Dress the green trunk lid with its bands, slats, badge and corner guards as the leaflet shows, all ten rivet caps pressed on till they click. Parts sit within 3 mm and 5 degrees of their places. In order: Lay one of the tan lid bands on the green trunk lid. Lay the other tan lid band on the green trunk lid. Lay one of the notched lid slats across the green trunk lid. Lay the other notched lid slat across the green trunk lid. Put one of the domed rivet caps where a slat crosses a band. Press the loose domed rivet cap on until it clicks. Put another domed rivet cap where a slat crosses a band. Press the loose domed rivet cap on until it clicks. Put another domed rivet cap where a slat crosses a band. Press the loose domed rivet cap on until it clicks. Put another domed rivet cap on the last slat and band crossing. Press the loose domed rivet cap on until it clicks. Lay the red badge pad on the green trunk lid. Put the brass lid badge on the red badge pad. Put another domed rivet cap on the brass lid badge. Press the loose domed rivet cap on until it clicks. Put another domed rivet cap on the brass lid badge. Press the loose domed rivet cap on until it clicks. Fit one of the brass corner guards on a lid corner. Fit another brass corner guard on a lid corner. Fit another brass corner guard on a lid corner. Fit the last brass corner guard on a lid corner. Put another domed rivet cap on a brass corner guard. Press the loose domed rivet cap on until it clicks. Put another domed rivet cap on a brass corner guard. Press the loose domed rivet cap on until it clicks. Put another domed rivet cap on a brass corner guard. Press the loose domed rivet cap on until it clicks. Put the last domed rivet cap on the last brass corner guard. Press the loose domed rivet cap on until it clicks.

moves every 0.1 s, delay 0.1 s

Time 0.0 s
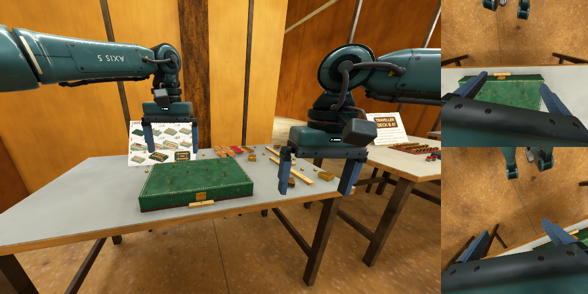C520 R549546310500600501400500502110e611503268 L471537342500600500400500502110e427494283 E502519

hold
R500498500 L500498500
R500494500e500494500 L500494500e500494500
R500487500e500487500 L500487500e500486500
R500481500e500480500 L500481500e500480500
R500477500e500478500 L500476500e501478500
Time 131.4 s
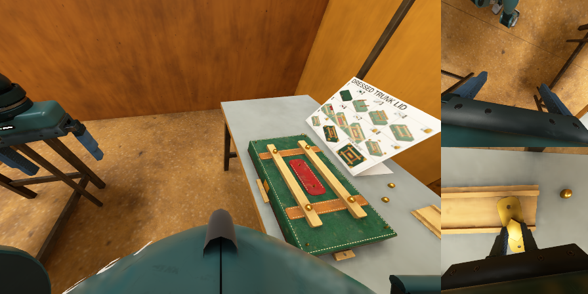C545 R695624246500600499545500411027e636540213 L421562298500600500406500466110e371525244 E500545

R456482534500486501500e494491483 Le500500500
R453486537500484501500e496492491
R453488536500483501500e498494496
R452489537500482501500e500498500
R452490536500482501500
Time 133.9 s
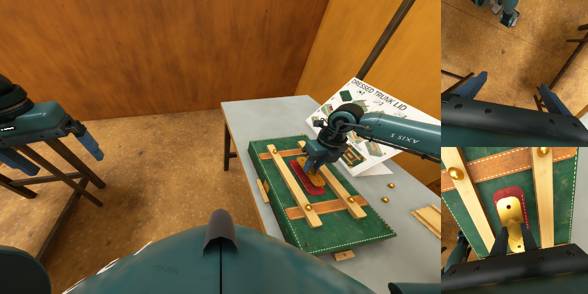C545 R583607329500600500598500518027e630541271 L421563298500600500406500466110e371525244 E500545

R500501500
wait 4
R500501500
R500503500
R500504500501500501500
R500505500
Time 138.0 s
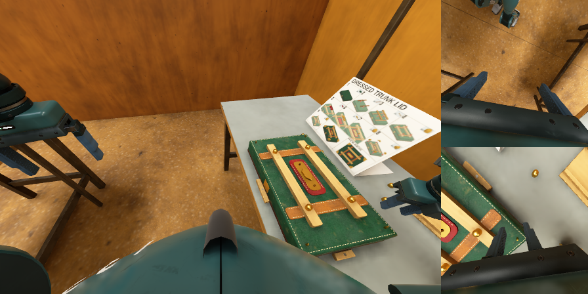C545 R631607292507598516592500460036e636535211 L421563298500600500406500466110e371525244 E500545

R547510462504520497500
R547510462504520497500
R547510462504519496500e486500475
R547510461503519495500e487503478
R547509462503519495500e490504484
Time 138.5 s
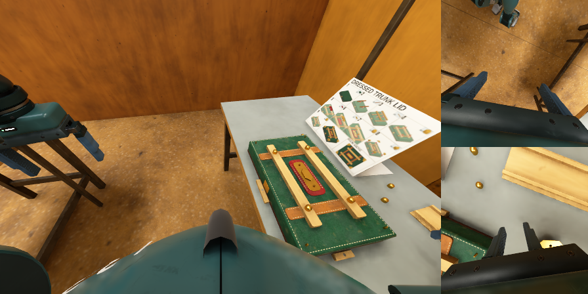C545 R656612273518596519572501431036e629533194 L421563298500600500406500466110e371525244 E500545

R547509462503519496500e492503488
R547509461503518496500e494505491
R547509461502517495500e496506494
R548509460501517495500e499506498
R547510460501516496500e502507502
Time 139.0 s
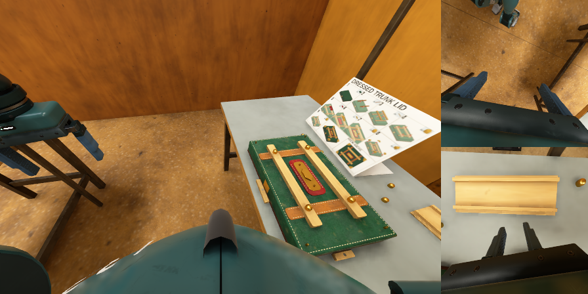C545 R681617254531594516546500411036e625535188 L421563298500600500406500466110e371525244 E500545

R547509461501514496500e503510505
R548510460501513496500e505512508
R548510461501512496500e508516512
R542508465500508497500e509517514
R535507471
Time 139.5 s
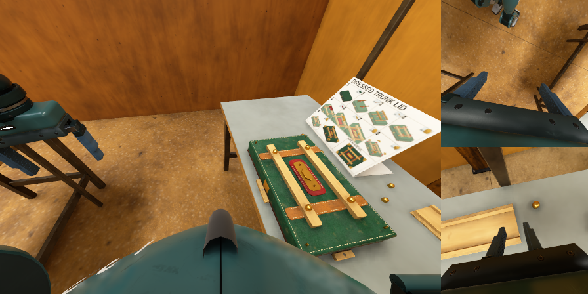C545 R707622233540591509521501402036e627541191 L421563298500600500406500466110e371525244 E500545

R525504480
R517503487
R509502494
R504501497
hold
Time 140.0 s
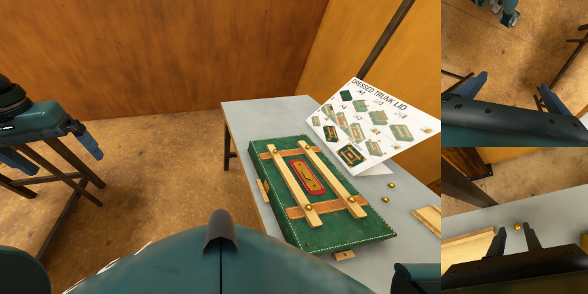C545 R719624223541591508518500402036e629548197 L421562298500600500406500466110e371525244 E500545

hold
hold
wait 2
R502505500
R504510499
R503515500
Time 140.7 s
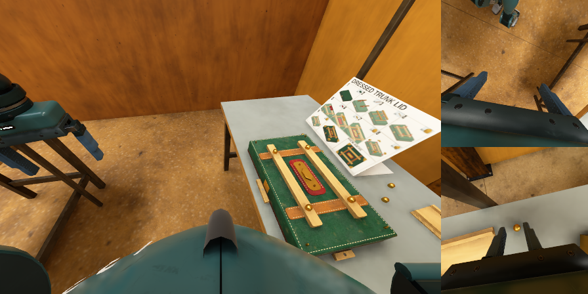C545 R719625223542591507518500402036e630548198 L421562298500600500406500466110e371525244 E500545

R502518500
R501516500
R500511500
hold
R500502500
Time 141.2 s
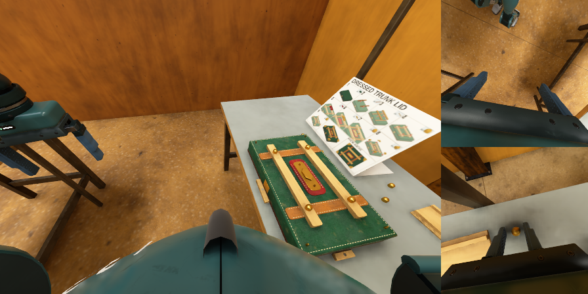C545 R720633223542591508518500402036e631553202 L421562298500600500406500466110e371525244 E500545

hold
R500500500501500500464
hold
R500500500500500500500
hold
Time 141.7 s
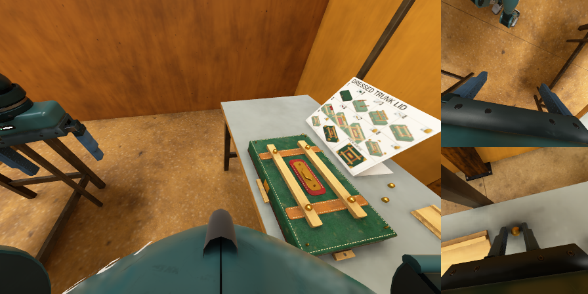C545 R720633223542591508518501402027e630554202 L421562298500600500406500466110e371525244 E500545

hold
hold
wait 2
R496495503500499500500
R490490507500498500500
R478485515500496500500e492479478
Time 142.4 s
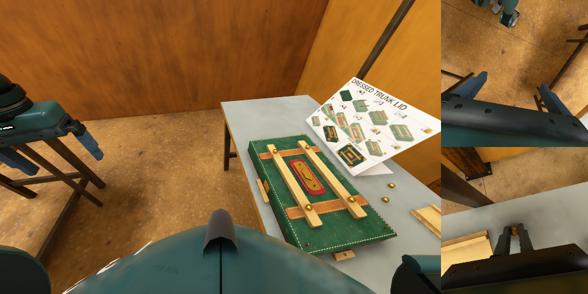C545 R720633223542591508519500402017e630553201 L421562298500600500406500466110e371525244 E500545

R467483524500494500500e489476474
R458483532500492500500e488475475
R453485536500490500500e488475479
R451486537500489501500e490479484
R451488537500488501500e492485487
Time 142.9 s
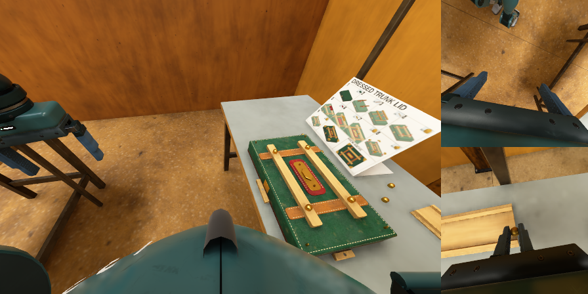C545 R705625234541590512529500404017e625541189 L421563298500600500406500466110e371525244 E500545

R451489537500488501500e492490490
R451488538501487501500e494492493
R450488538501486501500e497493497
R450489537500486500500e498496498
R451488537500486500500
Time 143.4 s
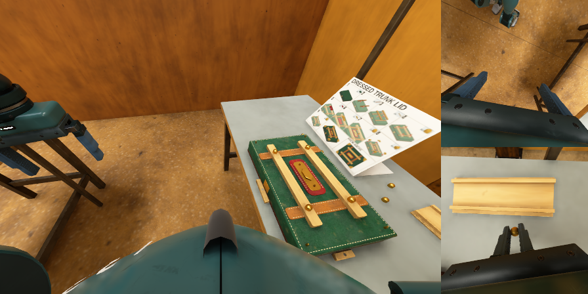C545 R676618255536591522551500414017e622534185 L421563298500600500406500466110e371525244 E500545

R451488538500486501500
R451488538500486501500
R450489538500485500500e509502511
R451489537500486500500e511506514
R451488537500486501500
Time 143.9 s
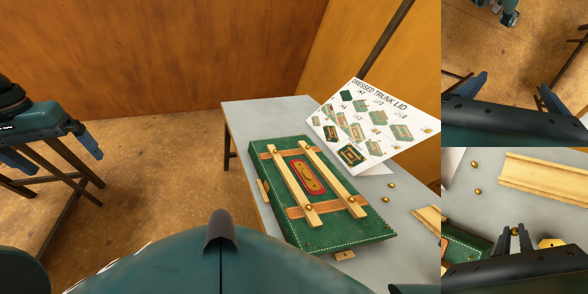C545 R652612272531591529569500428017e624533188 L421562298500600500406500466110e371525244 E500545

R451488537500486501500
R451488537500487500500
R451488537500488500500
R450488538500488500500
R450488538500488500500
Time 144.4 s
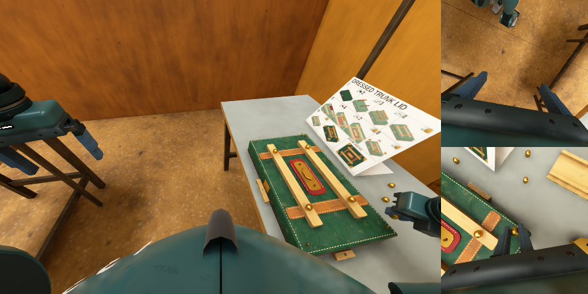C545 R623605292522591536586499449017e633535203 L421562298500600500406500466110e371525244 E500545

R450489537500489500500
R450492537500491501500
R450496537501492501500
R457505532501495500500
R466512525e495503555
